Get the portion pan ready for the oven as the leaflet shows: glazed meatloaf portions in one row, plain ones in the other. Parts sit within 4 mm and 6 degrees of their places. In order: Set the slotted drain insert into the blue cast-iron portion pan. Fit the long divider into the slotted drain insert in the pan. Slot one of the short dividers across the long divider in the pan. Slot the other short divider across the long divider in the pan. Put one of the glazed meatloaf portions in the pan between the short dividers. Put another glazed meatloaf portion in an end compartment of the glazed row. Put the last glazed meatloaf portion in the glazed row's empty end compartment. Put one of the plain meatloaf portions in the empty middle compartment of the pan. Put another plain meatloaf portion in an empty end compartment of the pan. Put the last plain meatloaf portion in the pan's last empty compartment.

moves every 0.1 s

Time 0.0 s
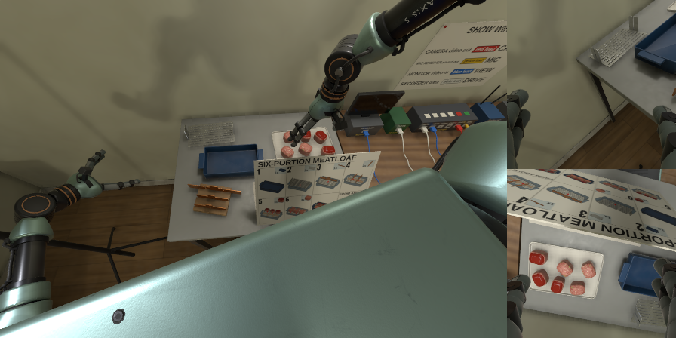C562 R547622345500600500407500464126t500425646i512574647m488574647e582498317 L383654329529554579578534448126t500575645i512426647m488426647e400615211

R501499499 L501499499t500499500i500501500m500501500
L500500496499498500500t500491500i500509500m500509500
L498500492499496499500t500488500i500512500m500512500
L496502486498492498500t500489500i500511500m500511500
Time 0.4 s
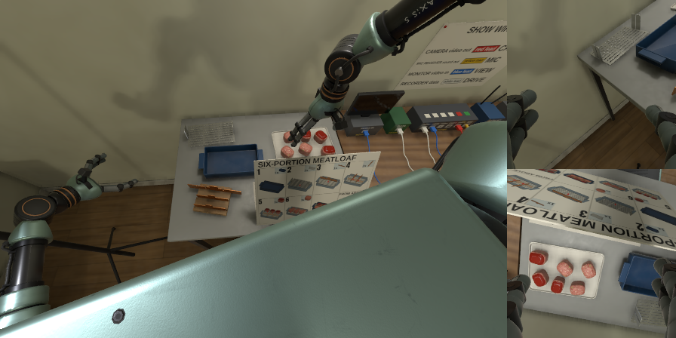C562 R547622345500600500407500464126t500425646i512574647m488574647e582497317 L382654327526555579581533451112t500565646i512436647m488436647e400615209

L495503481497489497500t500492500i500511500m500511500
L494504478496487496500t500493500i500511500m500511500
L492505476496485496500t500494500i500511500m500511500
L492506476496486496500t500494500i500511500m500511500
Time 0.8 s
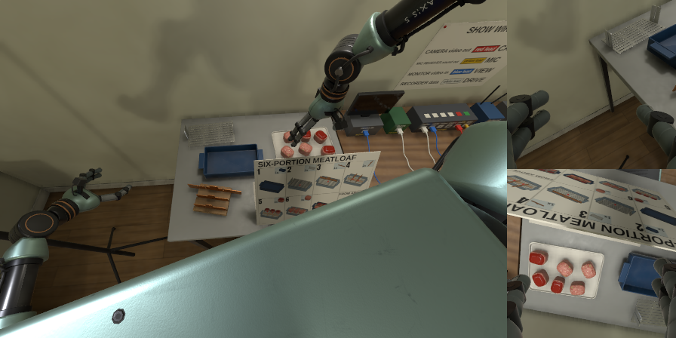C562 R547622345500600500407500464126t500425646i512574647m488574647e582498317 L379657318513559580591525467091t500557646i512449647m488449647e399612198

L493506476497487496500t500494500i500511500m500511500
L494505481498489497500t500493500i500511500m500511500
L496504486498492497500t500492500i500511500m500511500
L498502492499496498500t500491500i500512500m500512500
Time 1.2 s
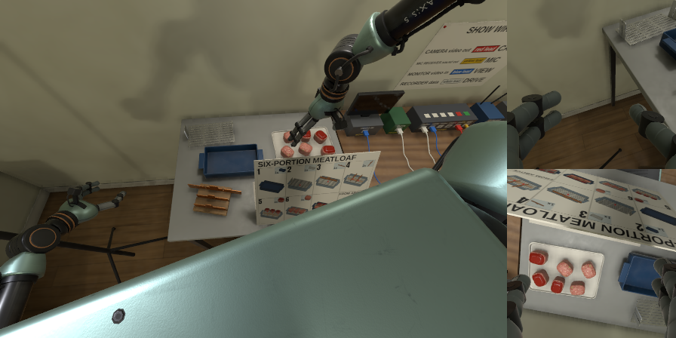C562 R547622346500600500407500464126t500425646i512574647m488574647e582498317 L376659311505561579596520479073t500550646i512460647m488460647e397607190

Lt500491500i500506500m500506500
Lt500491500i500505500m500505500
Lt500491500i500504500m500504500
Lt500497500i500501500m500501500
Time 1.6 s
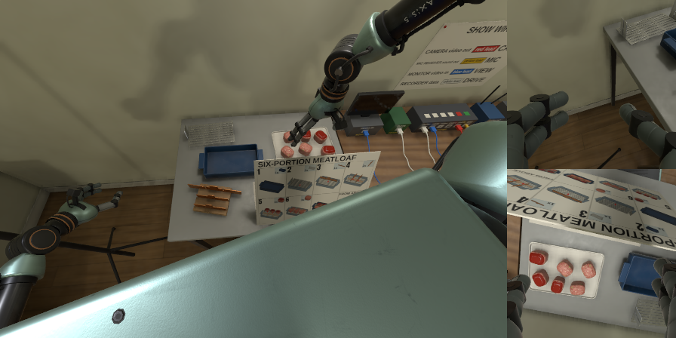C562 R547622346500600500407500464126t500425646i512574647m488574647e582498317 L376659310504561579596519480052t500538646i512468647m488468647e397607189

Lt500492498i500508498m500508498
Lt500495500i500502500m500502500
L501498498t500495500
Lt500493499i500504500m500504500
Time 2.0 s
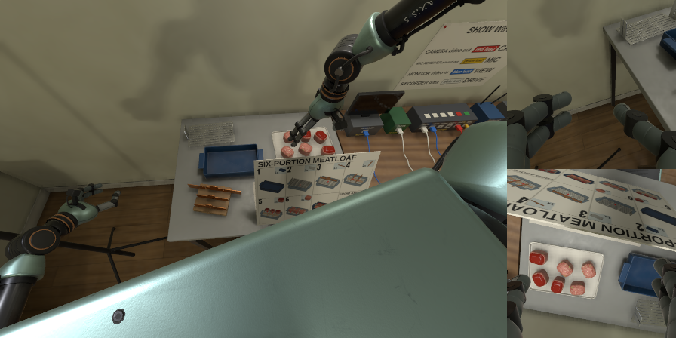C562 R547622346500600500407500464126t500425646i512574647m488574647e582498317 L376659310504561579596519480044t500532646i512471647m488471647e397606189

Lt500499500i500499500m500499500
hold
L500499499
Lt500501500 B500500499
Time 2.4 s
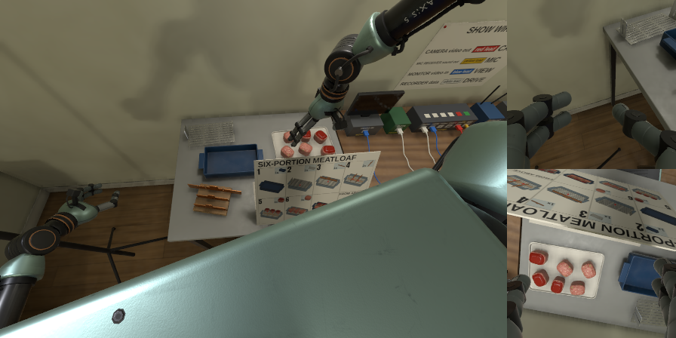C562 R547622346500600500407500464126t500425646i512574647m488574647e582498317 L376659310504561579596519480043t500531645i512471647m488471647e397606189

B498502490
B494505475
B490508460
B488510448
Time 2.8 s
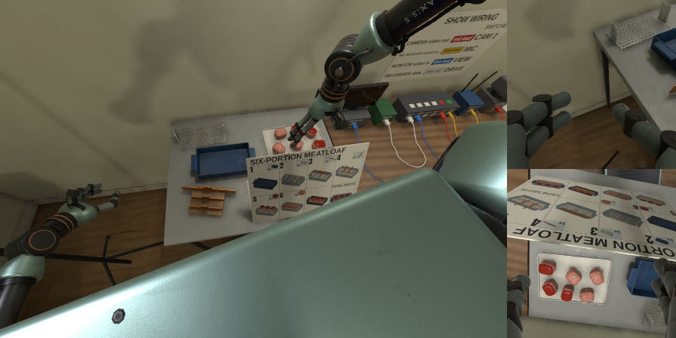C563 R547622345500600499407500464126t500425646i512574647m488574647e580497318 L376659309504561579596519480044t500531645i512470647m488470647e398606187

B486512438
B485513432
B484513431
B485513434
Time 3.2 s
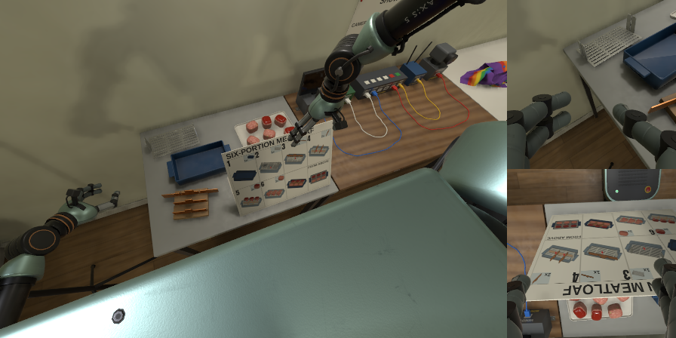C562 R547622346500600500407500464126t500425646i512574647m488574647e580498320 L376659310504561579596519480044t500531645i512470647m488470647e398606188

B487511443
B490509454
B493506469
R500500500 B497503484
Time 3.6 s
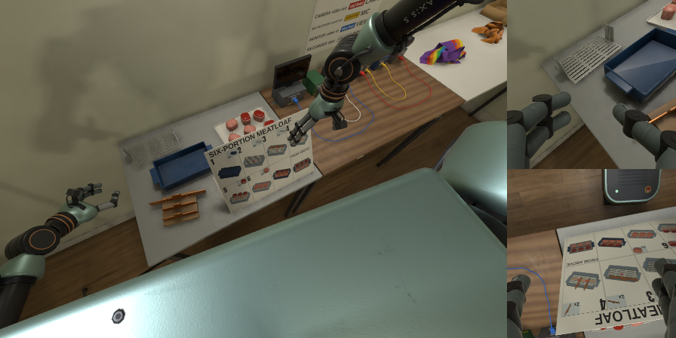C562 R547622346500600500407500464126t500425646i512574647m488574647e581498318 L376659310504561579596519480044t500531645i512470647m488470647e397607190

B500502490
B504504482
B507508466
B510511452
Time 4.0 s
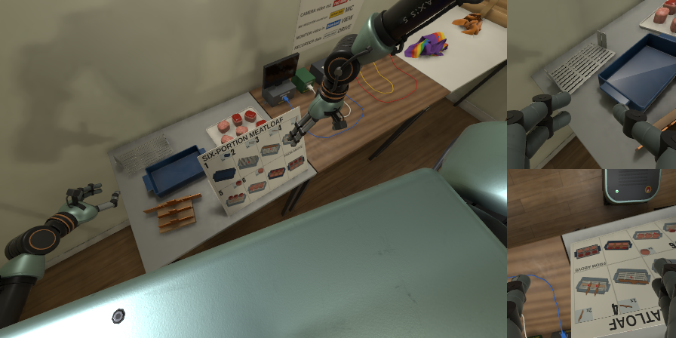C562 R547622346500600500407500464126t500425646i512574647m488574647e581498317 L376659310504561579596519480044t500531645i512470647m488470647e396606190

B513513441
B515515434
B515516431
B514515433
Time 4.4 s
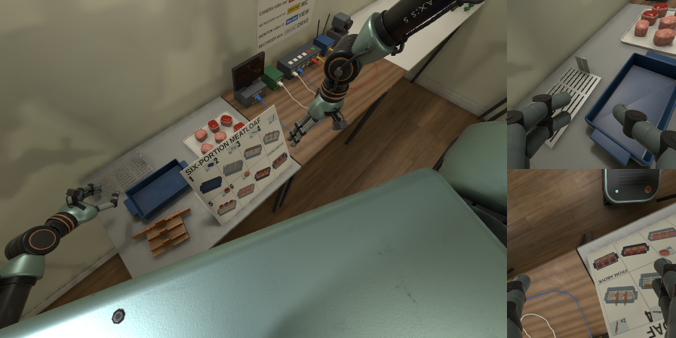C562 R547622346500600500407500464126t500425646i512574647m488574647e580498319 L376659310504561579596519480044t500531645i512470647m488470647e399606186

B512513440
B510511452
B507508466
B504504481
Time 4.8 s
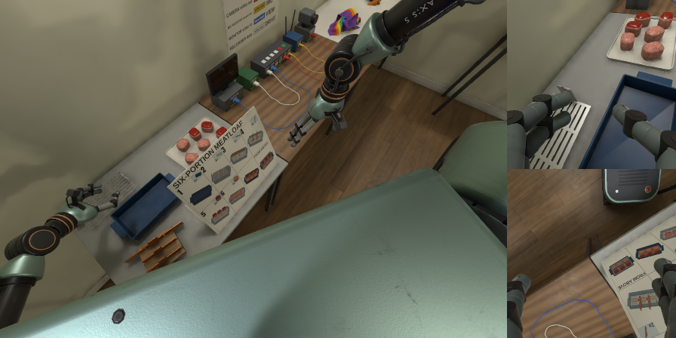C562 R547622345500600500407500464126t500425646i512574647m488574647e582497317 L376659310504561579596519480044t500531645i512470647m488470647e397606188

hold
hold
hold
hold
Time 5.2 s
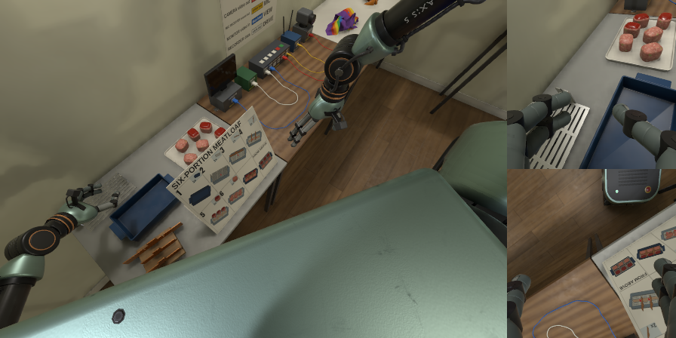C562 R547622345500600500407500464126t500425646i512574647m488574647e582498317 L376659310504561579596519480044t500531645i512470647m488470647e396606189

hold
L499500499
L494501498499497499500
L488503497498493498500
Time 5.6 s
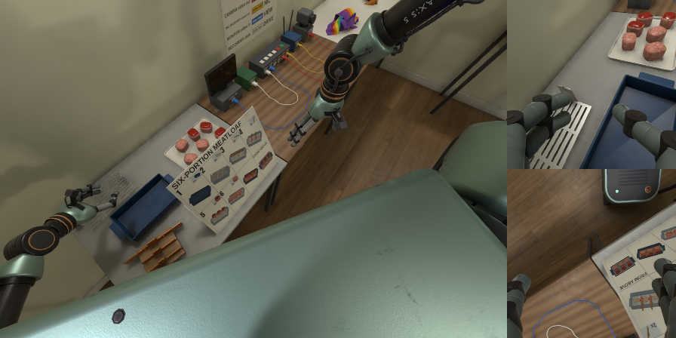C562 R547622345500600500407500464126t500425646i512574647m488574647e582497317 L374660309502562579597518483044t500531645i512470647m488470647e396606189

L482506496497489496500
L476508495497485495500
L473509495496483495500
L472509495496483495500
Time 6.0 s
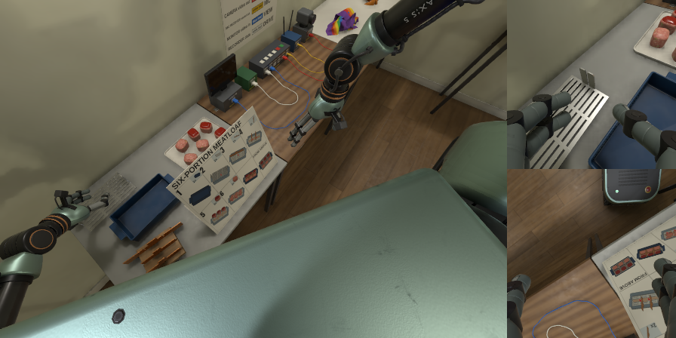C562 R547622345500600500407500464126t500425646i512574647m488574647e582498317 L363664308490566574599510504044t500531645i512470647m488470647e396607191

L473507494496483495500
L475507493495483495500
L475505492495482495500
L477504492495483495500
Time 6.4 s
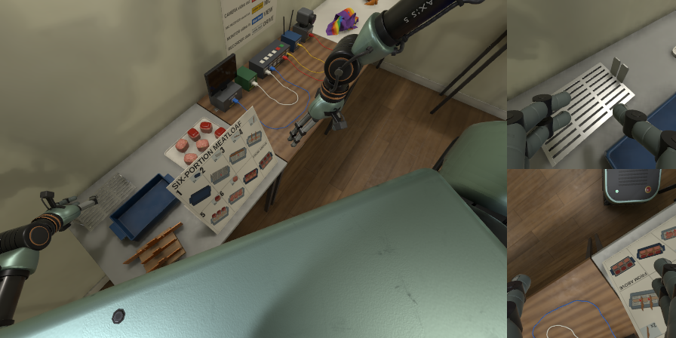C562 R547622345500600500407500464126t500425646i512574647m488574647e582497317 L353667305479572567596504526044t500531645i512470647m488470647e395607194

L477504492495483495500
L477503492495482495500
L477502491495482495500
L479501491495483496500
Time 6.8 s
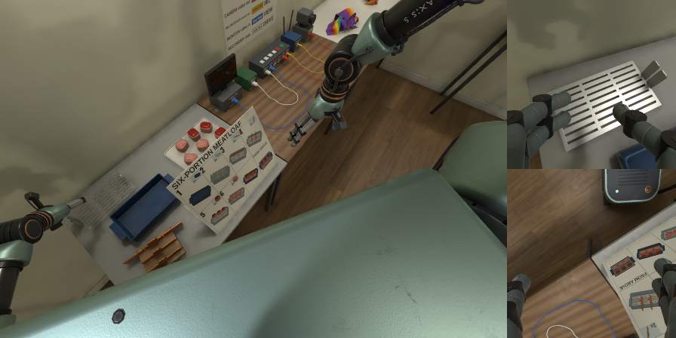C562 R547622345500600500407500464126t500425646i512574647m488574647e582497317 L341669301468579553585499553044t500531645i512470647m488470647e394608199

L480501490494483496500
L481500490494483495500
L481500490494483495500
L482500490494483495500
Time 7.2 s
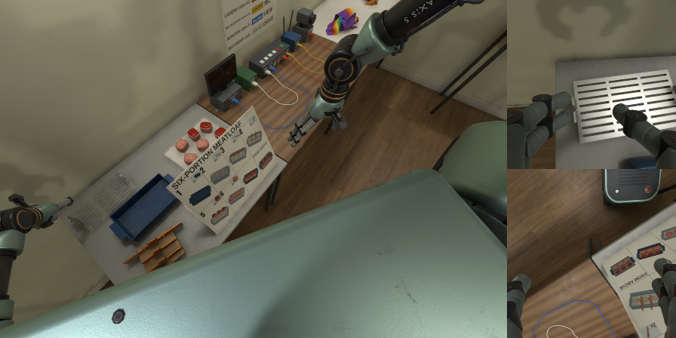C562 R547622345500600500407500464126t500425646i512574647m488574647e582497317 L332670296463586536568498573044t500531645i512470647m488470647e392608205

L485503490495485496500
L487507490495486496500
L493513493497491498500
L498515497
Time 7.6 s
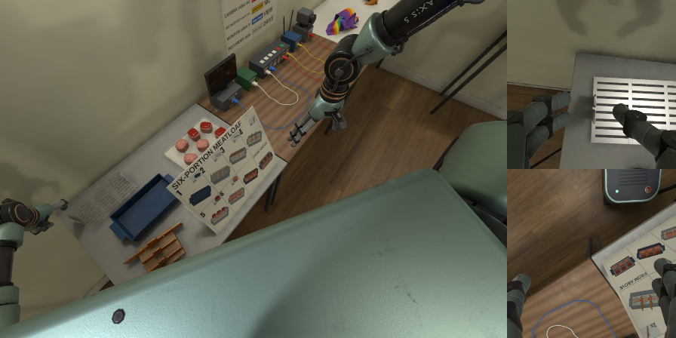C562 R547622345500600500407500464126t500425646i512574647m488574647e582497317 L327675292462589525555500583044t500531645i512470647m488470647e392609211

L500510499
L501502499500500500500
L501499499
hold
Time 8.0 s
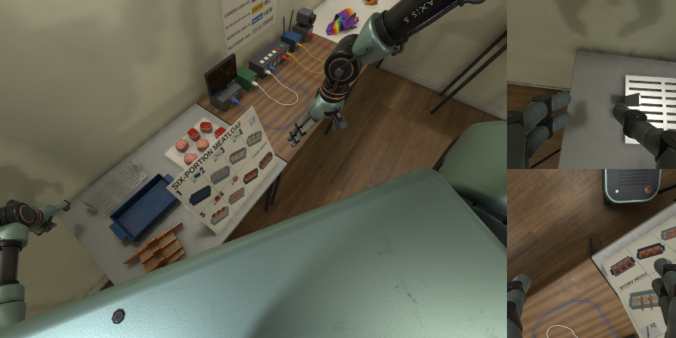C562 R547622345500600500407500464126t500425646i512574647m488574647e582497317 L327676293462589525555500583044t500531645i512470647m488470647e393610213

L501499501t500496500i500504500m500504500
L505502507t500495500i500505500m500505500
L510505514i500505500m500505500
L515508523t500495500i500505500m500505500
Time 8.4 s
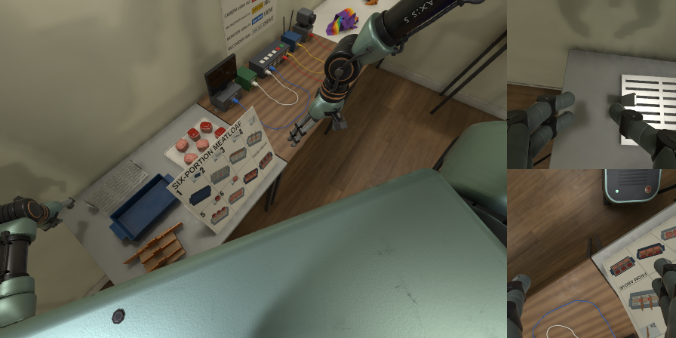C562 R547622345500600500407500464126t500425646i512574647m488574647e582497317 L330678297462589525555500583035t500527645i512475647m488475647e395612216

L518511528499501500500t500495500i500505500m500505500
L516514525t500495500i500505500m500505500
L513517519t500495500i500505500m500505500
L507517509t500495500i500505500m500505500
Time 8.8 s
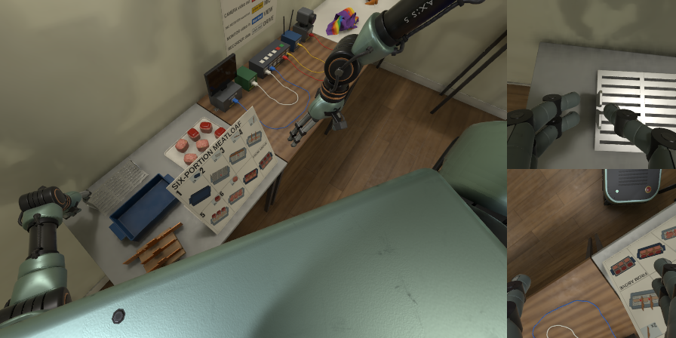C562 R547622345500600500407500464126t500425646i512574647m488574647e582497316 L336686307463589525556500583023t500521645i512481647m488481647e401616227

L503515502t500495500i500505500m500505500
L500508498t500495500i500505500m500505500
L500502498t500495500i500505500m500505500
Lt500495500i500505500m500505500
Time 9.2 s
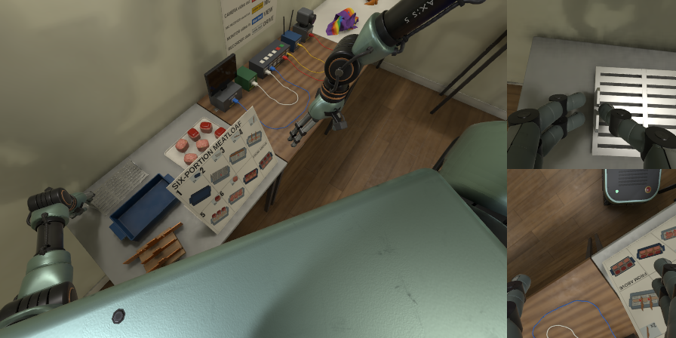C562 R547622345500600500407500464126t500425646i512574647m488574647e582497317 L336689307463589525556500583012t500515645i512486647m488486647e403616230

Lt500501500i500505500m500505500
Li500505500m500505500
Li500505500m500505500
Li500505500m500505500
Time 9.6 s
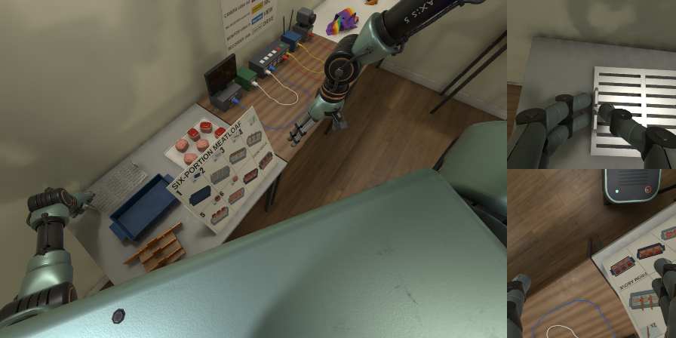C562 R547622345500600500407500464126t500425646i512574647m488574647e582497317 L336689307463589525556500583007t500517646i512492647m488492647e403616230

Lt500497499i500502499m500502499
Lt500488495i500507496m500507496
Lt500495500i500502500m500502500
Lt500499500i500500501m500500501
Lt500491496i500508497m500508497
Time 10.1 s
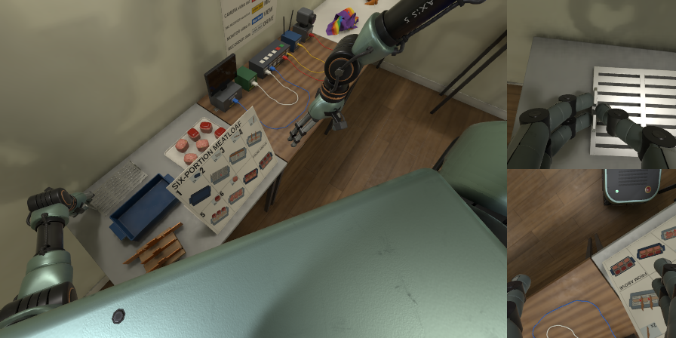C562 R547622345500600500407500464126t500425646i512574647m488574647e582497317 L336689307462589525556500583001t500513645i512494646m488494646e403616230

Lt500480489i500517491m500517491
Lt500477486i500520488m500520488
Li500518489m500518489
Lt500477487i500519490m500519490
L501498500
hold
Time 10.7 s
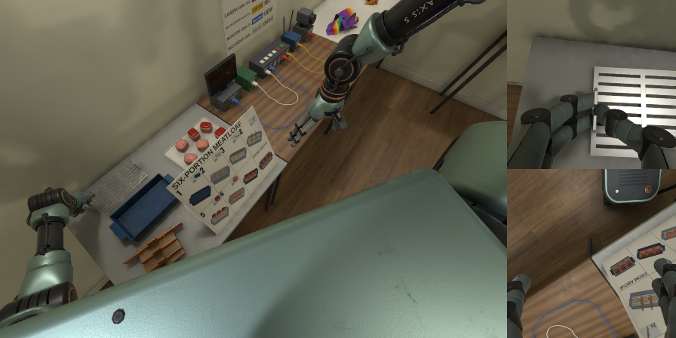C562 R547622345500600500407500464126t500425646i512574647m488574647e582497317 L336689307462589525556501583000t500511643i512497645m488497645e403616230

L501498500
hold
hold
L500493499504501498500
L500487498507501496500
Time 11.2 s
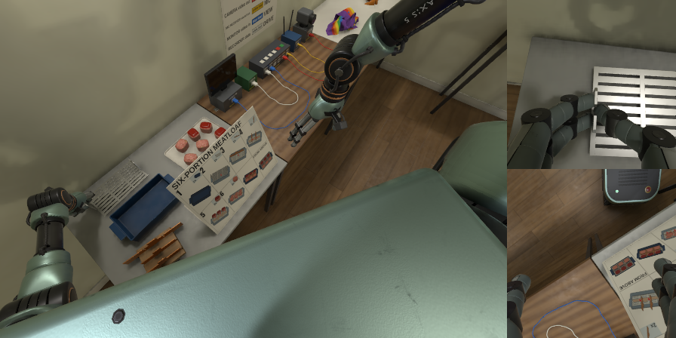C562 R547622345500600500407500464126t500425646i512574647m488574647e582497317 L336689308463589525556500583000t500511643i512497645m488497645e402616229

L499480496510502493500
L499475496513503491500
L499474497514504491500
L499475497514503491500
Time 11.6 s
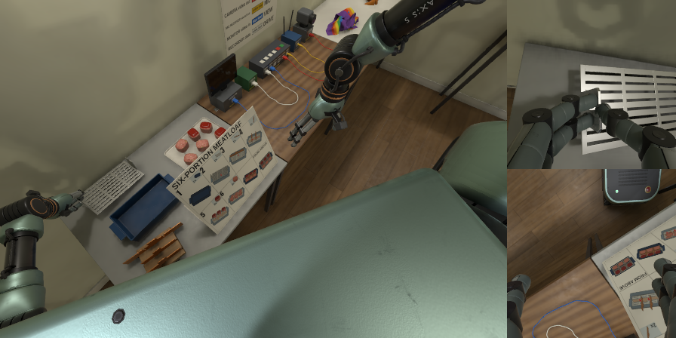C562 R547622345500600500407500464126t500425646i512574647m488574647e582497317 L336679307475587543558478578000t500512645i512498645m488497645e396612218

L500480498511502492500t500474485i500516491m500519489
L500486499508502495500
L501492499
L501496499502500499500
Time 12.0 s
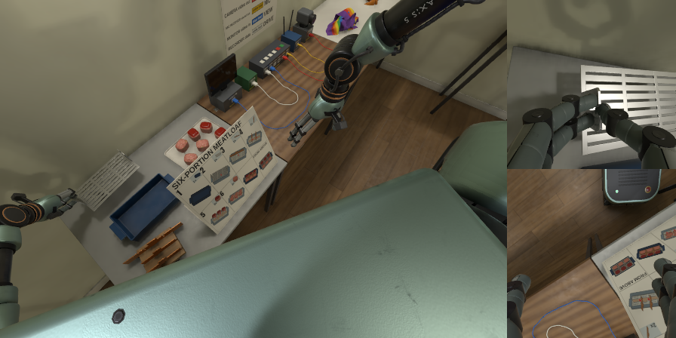C562 R547622345500600500407500464126t500425646i512574647m488574647e582497317 L336673307482583553558465574000t500512645i512498645m488497645e392609212

L501498499501500499500
hold
hold
L508496495
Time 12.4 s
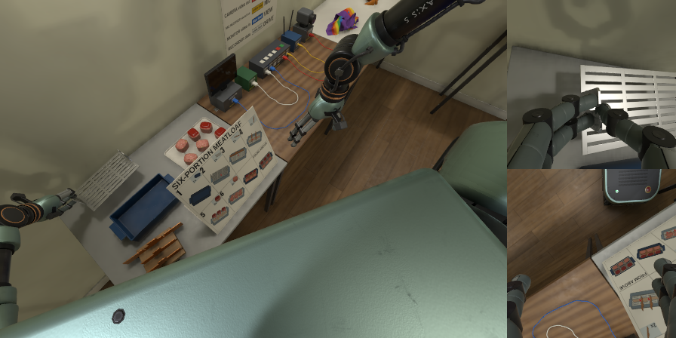C562 R547622345500600500407500464126t500425646i512574647m488574647e582497317 L336673307483583554558464573000t500512645i512498645m488497645e392609212

L517493490
L527489484500501500500
L534486481500502501500
L537484477500504503500
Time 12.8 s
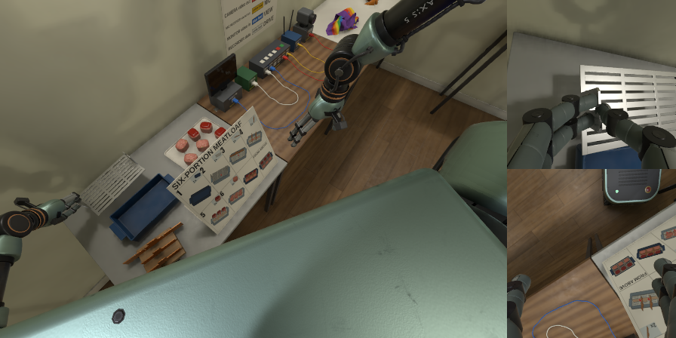C562 R547622345500600500407500464126t500425646i512574647m488574647e582497317 L346669301482583553559466573000t500512645i512498645m488497645e392606200

L538483475501505506500
L536487476502505508500
L531492478502505508500
L519502486502504505500
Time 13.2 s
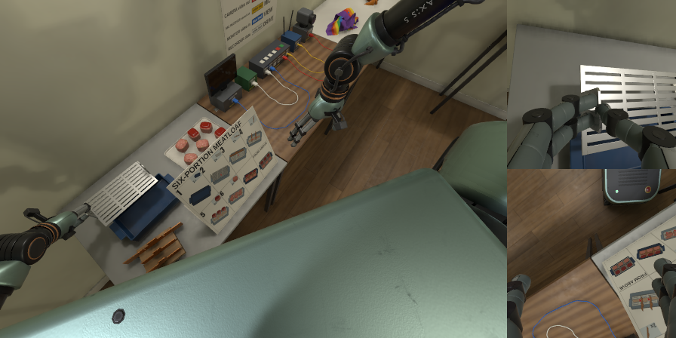C562 R547622345500600500407500464126t500425646i512574647m488574647e582498317 L361664292477580555568473568000t500512645i512498645m488497645e390596184

L508510495501502502500
L502508499
hold
hold
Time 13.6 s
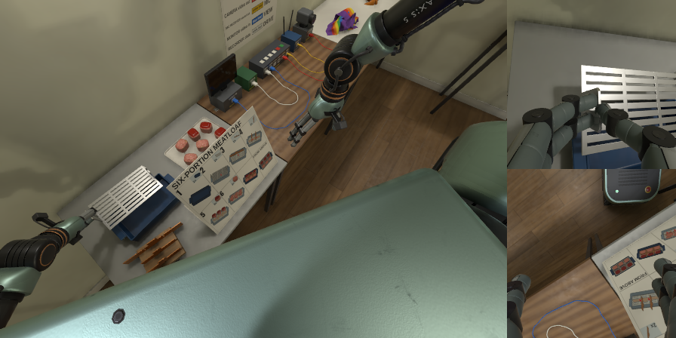C562 R547622345500600500407500464126t500425646i512574647m488574647e582497317 L363667290476579556570474567000t500512645i512498645m488497645e393598182

hold
hold
hold
L507498496
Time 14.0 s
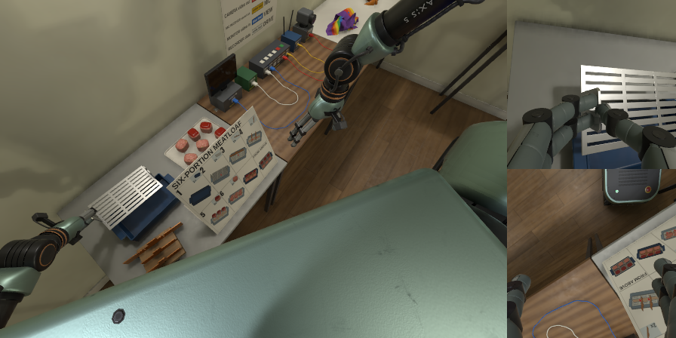C562 R547622345500600500407500464126t500425646i512574647m488574647e582498317 L363667290476579556570474567000t500512645i512498645m488497645e392598183

L513498494501499500500
L518498491
L522497489500499500500i500515492m500519490
L523497488500499501500
